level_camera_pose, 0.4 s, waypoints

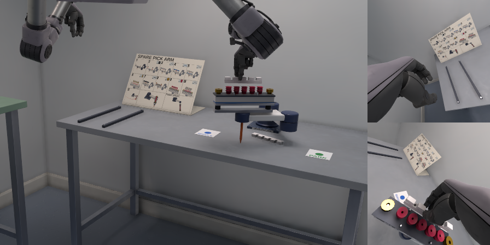R 231 285 1650, 0 100 1, -15 -1 99, 6, tips 15 36 124, 21 56 126, 5 57 125, -12 43 56, -28 40 51. L -459 156 1843, 0 100 0, -20 0 -98, 34, tips 15 -23 124, 23 -71 125, 5 -71 125, -11 -40 66, -27 -37 59. Base. Camera 564, 1 28 96, 100 -3 0
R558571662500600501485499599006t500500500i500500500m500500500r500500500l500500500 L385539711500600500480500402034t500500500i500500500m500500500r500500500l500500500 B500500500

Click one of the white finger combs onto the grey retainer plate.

R558572662500600501485499599000t501512497i499493498m500495498 L385539711501600501479501402034r500500499
